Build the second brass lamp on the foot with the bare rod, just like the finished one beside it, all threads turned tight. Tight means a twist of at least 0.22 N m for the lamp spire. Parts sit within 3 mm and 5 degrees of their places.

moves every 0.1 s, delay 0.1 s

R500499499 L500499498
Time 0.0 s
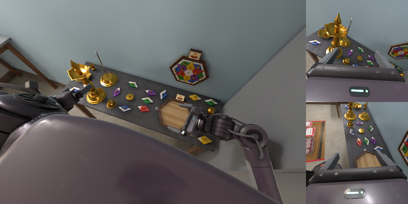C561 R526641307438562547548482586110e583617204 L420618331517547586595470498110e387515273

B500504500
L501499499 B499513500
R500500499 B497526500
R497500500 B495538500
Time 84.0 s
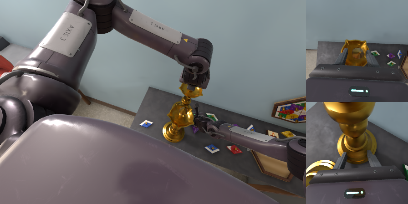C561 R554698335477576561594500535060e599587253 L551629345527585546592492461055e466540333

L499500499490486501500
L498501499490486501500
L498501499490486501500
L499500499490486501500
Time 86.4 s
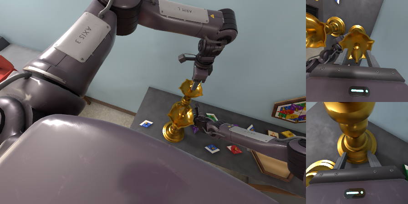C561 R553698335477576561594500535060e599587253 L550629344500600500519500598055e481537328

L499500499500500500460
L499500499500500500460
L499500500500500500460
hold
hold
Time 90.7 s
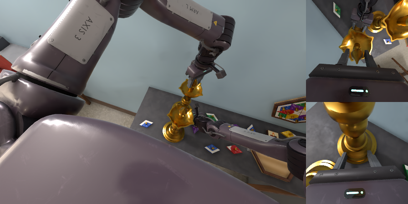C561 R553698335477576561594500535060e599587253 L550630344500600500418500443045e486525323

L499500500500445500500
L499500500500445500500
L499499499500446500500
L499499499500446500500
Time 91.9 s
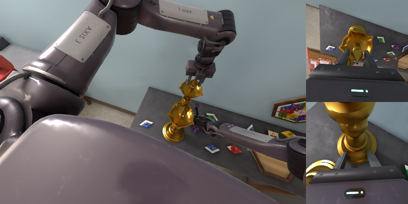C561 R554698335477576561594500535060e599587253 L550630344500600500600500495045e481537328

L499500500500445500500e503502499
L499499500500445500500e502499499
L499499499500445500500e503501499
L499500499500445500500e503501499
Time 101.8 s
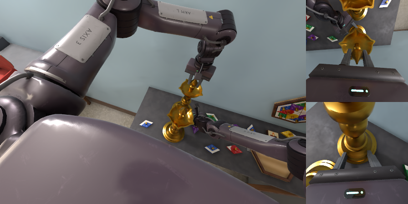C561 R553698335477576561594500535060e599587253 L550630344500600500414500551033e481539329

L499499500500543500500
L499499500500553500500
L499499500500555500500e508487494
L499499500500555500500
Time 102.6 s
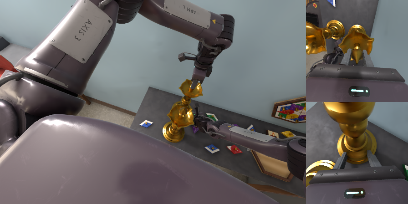C561 R554698335477576561594500535060e599587253 L550630344500600500542500591033e484528325

L499499500500555500500e503499498
L499499500500555500500e503501499
L499499500501555500500e502503500
L499499500500555500500
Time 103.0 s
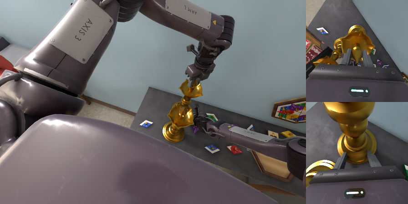C561 R553699335477576561594500535060e599587253 L550631344500600500595500530033e485527324

L499499500500555500500e503499498
L499499500500555500500e502503500
L499499500500554500500e501505501
L499499500500555500500e501503500
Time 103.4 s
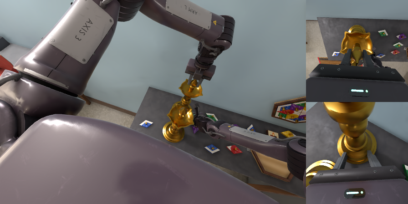C561 R553698335477576561594500535060e599587253 L550630344500600500587500450033e485527324

L499499500500555500500e502500499
L499499500500555500500e502500499
L499499500500555500500e502500499
L499499500500555500500e502501499
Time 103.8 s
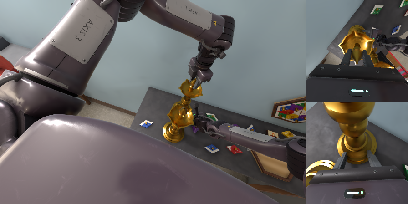C561 R553698335477576561594500535060e599587253 L550631344500600500522500402033e485527324

L499499500500555500500e501502500
L498499500500555500500e501502500
L498499500500555500500e502500499
L499499500500555500500
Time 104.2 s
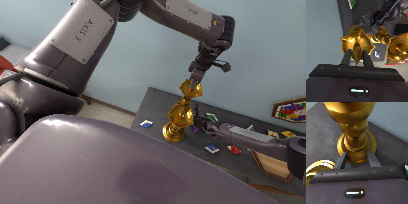C561 R553698335477576561594500535060e599587253 L550631344500600500443500418033e485527324

L499499500500551500500
L499499500500532500500
hold
hold
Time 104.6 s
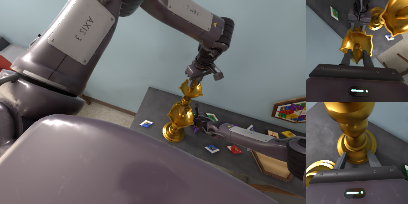C561 R553698335477576561594500535060e599587254 L550631344500600500407500464033e486524322

L499499500500500500500
L499499500500500500512
hold
hold
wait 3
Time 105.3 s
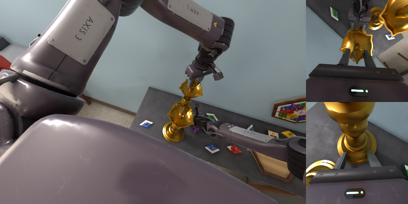C561 R554698335477576561594500535060e599587253 L551630344500600500407500464045e486524322

L498500499500496500500
L498500499500477500500
L499500500500457500500
L499500500500447500500
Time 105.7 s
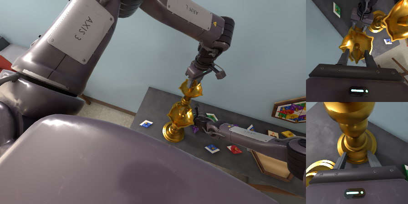C561 R553698335477576561594500535060e599587253 L550630344500600500418500443045e486525323

L499500499500445500500
L499500500500445500500
L499500500500446500500
L499500499500446500500
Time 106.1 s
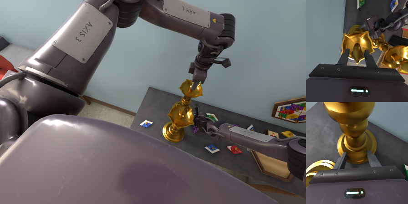C561 R553698335477576561594500535060e599587253 L550631344500600500486500401045e484531326

L499500499500445500500
L499500500500445500500
L499500500500446500500e499505501
L499499500500445500500e502499499
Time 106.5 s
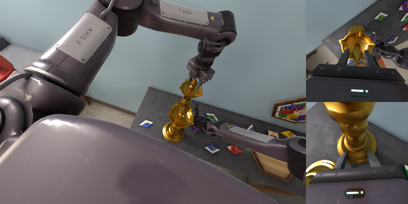C561 R553698335477576561594500535060e599587253 L550631344500600500564500423045e482538328

L499499499500445500500e502500499
L499500499500446500500e502500499
L499500500500445500500
L499499500500445500500e503501499
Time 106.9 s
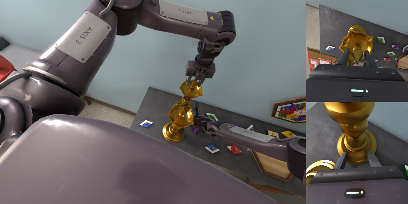C561 R553698335477576561594500535060e599587253 L550631344500600500600500494045e482537328

L499500499500445500500e503496498
L500499499500446500500
L499500499500445500500e501503500
L498500500500445500500e502499499
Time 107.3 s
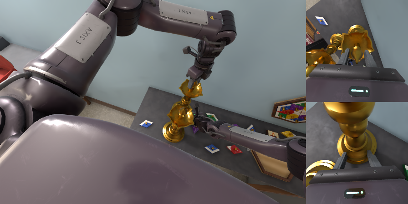C561 R553698335477576561594500535060e599587253 L551631344500600500571500570045e481538328

L499499500500446500500e503501499
L499500499500445500500e503502499
L499500499500445500500e505500498
L499500500500445500500e502501499
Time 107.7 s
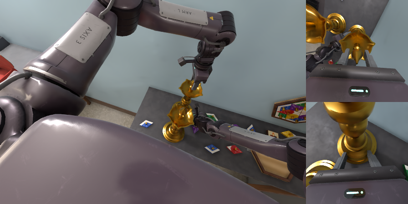C561 R554698335477576561594500535060e599587253 L550631344500600500496500600045e481538328

L499499500500445500500e503502499
L499500500500445500500e501504500
L499500499500449500500
L498500499500468500500
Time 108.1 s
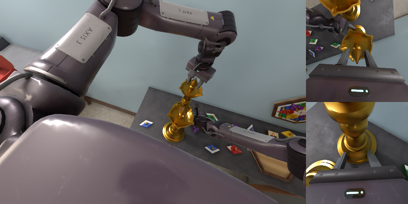C561 R554698335477576561594500535060e599587253 L550631344500600500424499565045e482538328

L499499500
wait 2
L499500500500500500460
L499500500500500500460
L499500499500500500460
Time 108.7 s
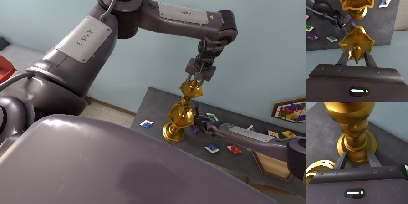C561 R554698335477576561594500535060e599587253 L550631344500600500413499550045e481540329

hold
L499500499500500500463
hold
L499500500500504500500
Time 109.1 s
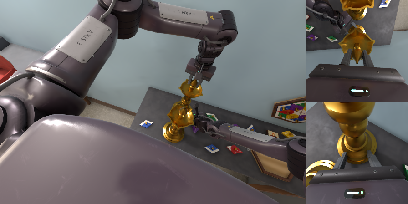C561 R554698335477576561594500535060e599587253 L550631344500600500413499550033e481540329

L499500500500523500500
L499500500500543500500e503489497
L499500500500553500500
L499500500500555500500
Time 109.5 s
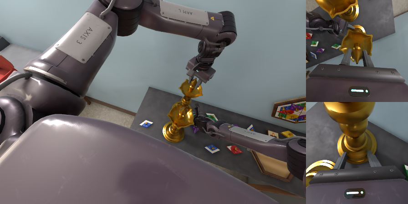C561 R554699335477576561594500535060e599587254 L550631344500600501443499582033e482538328

L499500500499555500500e505488495
L499500500499555500500
L499500500500555500500
L499500500500554500500e506486493
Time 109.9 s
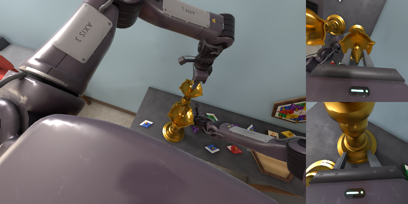C561 R554698335477576561594500535060e599587254 L551631344500600500523500597033e483532327

L499500500500554500500e506490494
L499500500500555501500e504498497
L499500500500555501500e503502499
L499500500500555500500e503501499
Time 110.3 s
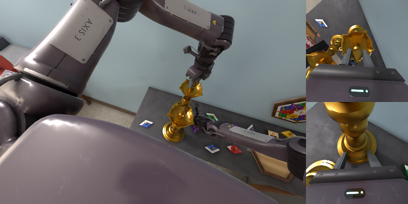C561 R554698335477576561594500535060e599587254 L551631344500600500587500549033e485527325

L499500500500555500500e503501499
L499500500500555500500e503501499
L499500500500554500500e504500498
L499500500500554500500e504501498
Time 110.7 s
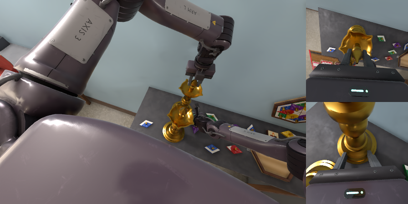C561 R554698335477576561594500535060e599587254 L550631344500600500595499469033e485527324

L499500500500555500500e503502499
L499500500500555500500e502503500
L499500500500555500500e502503500
L499500500501555500500e503501499
